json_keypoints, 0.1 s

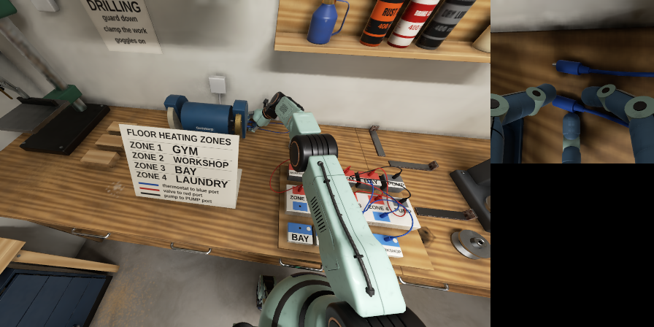R 761 278 19, 30 52 -80, -39 -70 -60, 27, tips 0 -26 146, 17 9 146, -17 9 146. Base. Camera 40 219 675, 57 7 -82, 13 -99 0
{"arm": {"points": [725.0, 215.7, 114.9, 770.1, 294.5, 32.9, 751.7, 261.6, 4.7], "thumb": [0.0, -26.3, 146.4], "index": [16.8, 9.3, 146.1], "middle": [-17.0, 8.7, 146.3]}, "base": [0.0, 0.0, 0.000]}

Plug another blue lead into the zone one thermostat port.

{"arm": {"points": [724.7, 216.0, 109.9, 770.3, 295.5, 28.7, 751.0, 261.1, -0.9], "thumb": [0.0, -26.1, 146.3], "index": [17.0, 10.2, 146.4], "middle": [-17.3, 10.0, 146.9]}, "base": [0.1, -0.1, 0.000]}
